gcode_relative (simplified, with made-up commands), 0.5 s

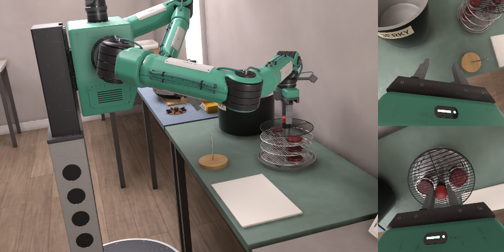R 650 -246 165, -1 1 -100, -12 -99 0, 31. L 403 30 182, 53 -21 -82, -36 -93 0, 60. Base. Camera -40 -1515 677, 23 91 -34, 96 -28 -8

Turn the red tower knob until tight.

T1 G91 G1 X-0.3 Y-0.3 Z-0.2 A-0.4 B-0.2 C-58.9 S0.4
